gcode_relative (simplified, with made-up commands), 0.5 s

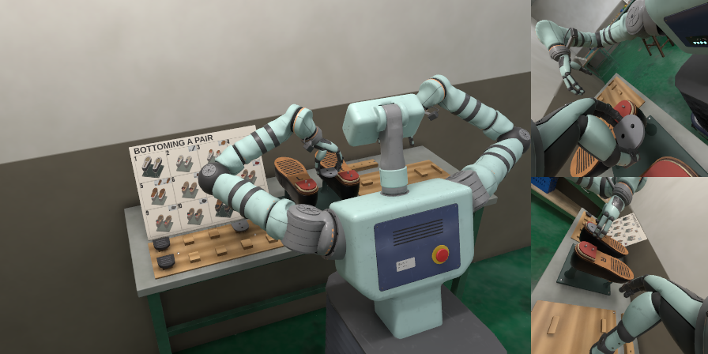R 437 -225 227, 0 0 -100, 57 82 0, 81, tips 12 -10 103, 18 88 104, 3 89 105. L 402 33 199, 0 2 -100, 0 100 2, 47, tips 12 -10 104, 18 -69 105, 3 -69 105. Base. Camera -710 601 913, 82 -27 -51, -33 -94 -4

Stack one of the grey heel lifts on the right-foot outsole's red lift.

T1 G91 G1 X-0.1 Y-0.9 Z-0.1
T2 G91 G1 X0.8 Y-66.9 Z-7.7 A-0.1 B-0.3 C-0.5 S32.1
